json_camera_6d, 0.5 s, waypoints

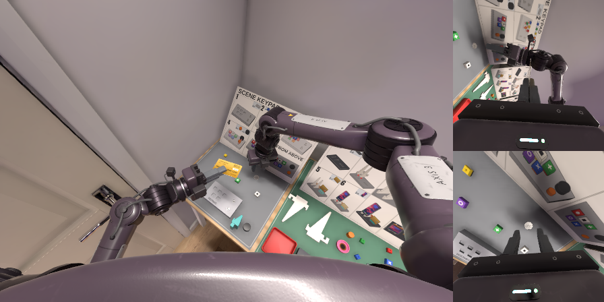R 141 75 778, 0 57 82, 98 -15 10, 36. L -14 63 568, 86 -36 36, 0 -71 -70, 0. Base. Head 0 54. Camera 753, 0 -58 -81
{"right": {"position": [0.141, 0.075, 0.778], "rotation": [-0.178, -0.805, 0.565, 0.984, -0.145, 0.103], "gripper": 0.036}, "left": {"position": [-0.014, 0.063, 0.568], "rotation": [-0.508, -0.604, 0.615, -0.002, -0.713, -0.701], "gripper": 0.000}, "base": [0.000, 0.000, 0.000], "head": [0.002, 0.948]}

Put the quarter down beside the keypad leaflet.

{"right": {"position": [0.140, 0.070, 0.770], "rotation": [-0.179, -0.803, 0.569, 0.984, -0.146, 0.104], "gripper": 0.036}, "left": {"position": [-0.014, 0.063, 0.568], "rotation": [-0.508, -0.603, 0.614, 0.000, -0.713, -0.701], "gripper": 0.000}, "base": [0.000, 0.000, 0.000], "head": [0.002, 0.948]}
